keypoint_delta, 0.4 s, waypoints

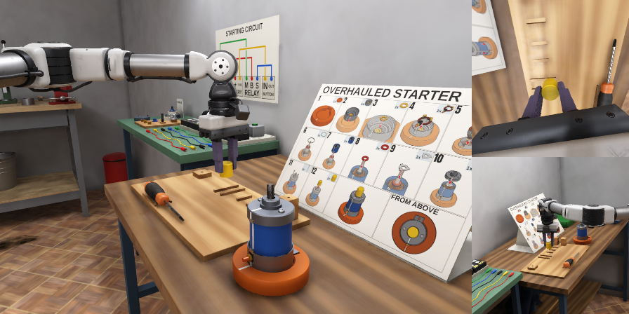R -27 211 733, 1 100 0, -75 1 -66, 30. Camera 298, 0 25 97, 100 2 0

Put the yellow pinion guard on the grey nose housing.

R534454365493500493506499505
